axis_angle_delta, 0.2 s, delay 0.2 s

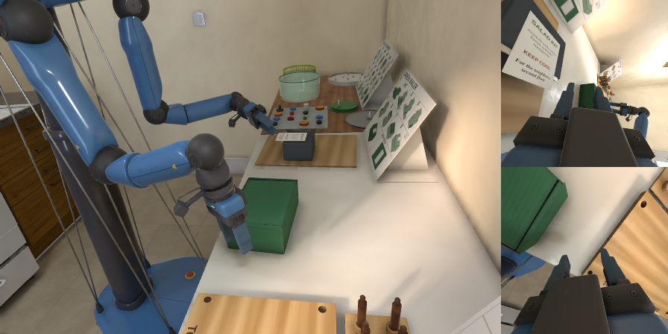R 547 -317 923, 17 -1 -99, 75 -65 14, 60. L 493 286 947, 77 -58 -27, -8 -51 86, 38. Base. Camera 790 -878 1426, -28 84 -47, 96 26 -11

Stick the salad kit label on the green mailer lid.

right position: 0.0 0.0 0.0
left position: -4.4 8.8 -2.1; rotation: -0.73 0.54 0.41 35.2
base: 0.0 0.0 0.0
